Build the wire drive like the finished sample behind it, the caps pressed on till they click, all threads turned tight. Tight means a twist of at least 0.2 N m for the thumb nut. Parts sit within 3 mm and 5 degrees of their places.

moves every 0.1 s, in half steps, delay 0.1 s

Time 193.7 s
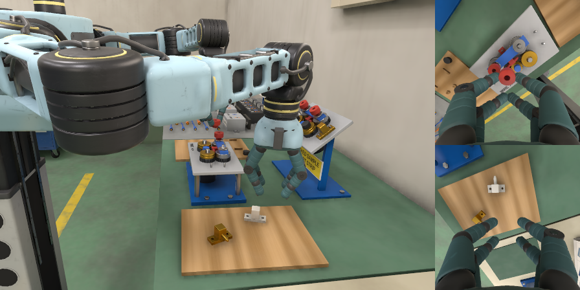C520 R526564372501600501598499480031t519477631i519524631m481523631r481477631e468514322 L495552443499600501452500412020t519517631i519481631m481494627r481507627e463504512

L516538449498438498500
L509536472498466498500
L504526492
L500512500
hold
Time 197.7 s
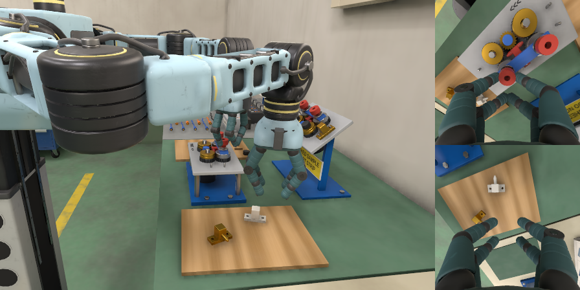C520 R526564372501600501598500480031t519477631i519524631m481523631r481477631e468514322 L507562429499600500571501571019t519517630i519482631m481495626r481506627e468508495

L476502491498642500500e500504498
L474502497498642500500i501530485e502504504
L474502501498642500500e500502510
L474502507500642500500e498500512
L476502511500638500500i501530485e497502516
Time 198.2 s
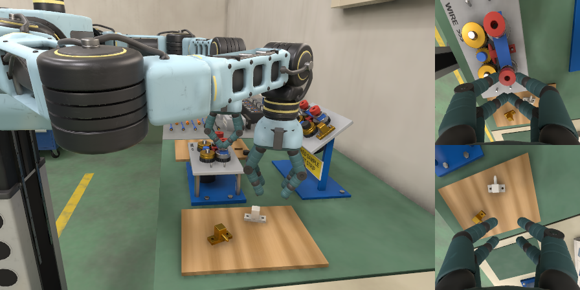C520 R526564372501600501598500480031t519477631i519524631m481523631r481477631e468514322 L502562427500600500596501471019t519517630i519482631m481495626r481506627e468508496

L482502511500618500500i501530485e497504516
L486502511498590500500t499486495i501524490m500511494r500489494e497504514
L492502510498552500500t500495498i500508497m500504498r500496498
L496502506500524500500t500501500i500499500m500499500r500501500
Lt500503500i500497500m500497500r500503500
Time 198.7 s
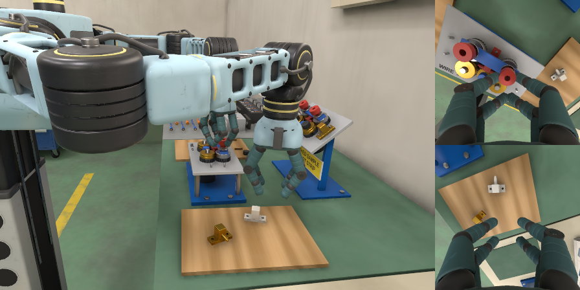C520 R526564372501600501598500480031t519477631i519524631m481523631r481477631e468514322 L500562429500600500561500421022t519518631i519481631m481494627r481507627e468508499

Lt500503500i500497500m500497500r500503500
hold
L496498502t500501500
Li500501500m500492502r500507502
L496498500500496500500t500503500i500497500m500486503r500512503
L500498498500478500500t500504500m500486503r500513503
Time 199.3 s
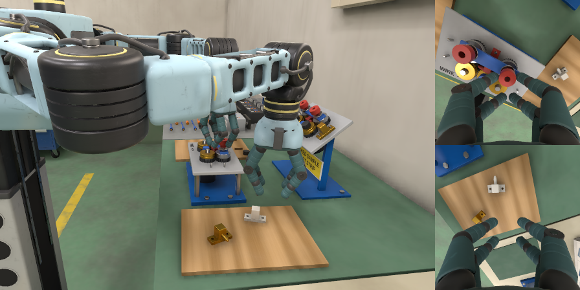C520 R526564372501600501598500480031t519477631i519524631m481523631r481477631e468514322 L500563429500600501561500421027t519521631i519478631m481489628r481513628e468508498

L504498496498452500500m500490502
L510498494498414500500m500494502r500506501
L514496495500384500500r500503501e505500484
L516496497500366500500e503498482
L518496499500360500500e503496486
